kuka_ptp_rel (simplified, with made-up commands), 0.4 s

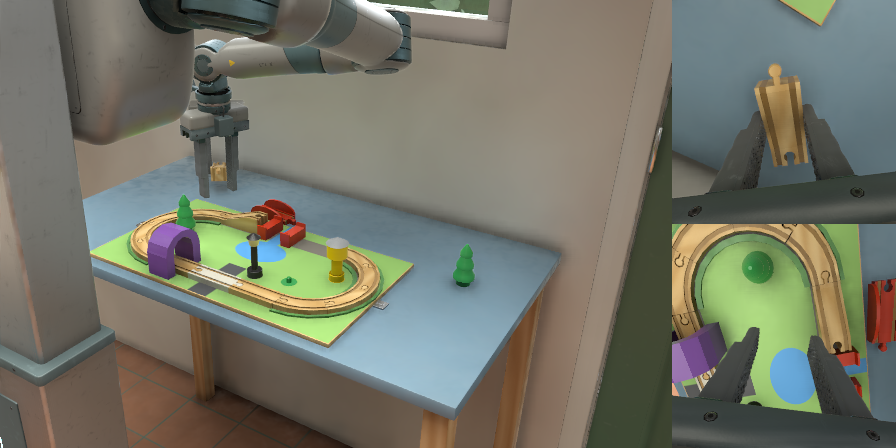R joints 73 1 -104 103 -110 80 35, 424 112 123, 0 0 -100, 94 -34 0, 53. L joints 58 39 -77 79 67 -77 77, 647 300 53, 0 0 -100, -61 79 0, 38. Torso joints 868. Base. Camera -573 -768 678, 77 46 -43, 52 -85 2

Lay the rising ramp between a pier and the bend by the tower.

R: PTP_REL {A1 1.48, A2 12.22, A3 -2.29, A4 6.36, A5 -1.35, A6 -3.29, A7 -5.04}
L: PTP_REL {A1 2.00, A2 -4.13, A3 -5.00, A4 6.95, A5 -0.96, A6 -1.57, A7 -13.11}
L: GRIP(28.5)
